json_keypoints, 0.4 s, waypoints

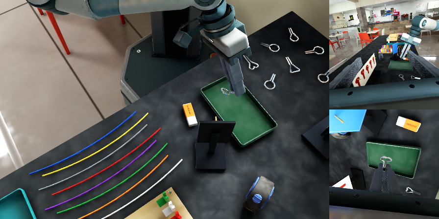R 534 210 88, 24 36 -90, -81 -45 -39, 8. L 334 509 264, 81 -58 -11, -58 -81 3, 128. Camera 938 109 690, -48 -9 -87, -12 99 -4
{"right": {"points": [505.5, 166.8, 195.9, 545.2, 216.5, 93.2, 522.3, 203.9, 82.1]}, "left": {"points": [236.7, 578.3, 277.0, 290.6, 448.5, 266.0, 376.6, 568.9, 262.1]}}

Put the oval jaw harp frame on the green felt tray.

{"right": {"points": [510.9, 150.8, 152.6, 539.4, 221.6, 59.1, 513.5, 220.0, 53.7]}, "left": {"points": [236.9, 578.3, 276.9, 290.8, 448.5, 265.9, 376.8, 568.9, 262.2]}}
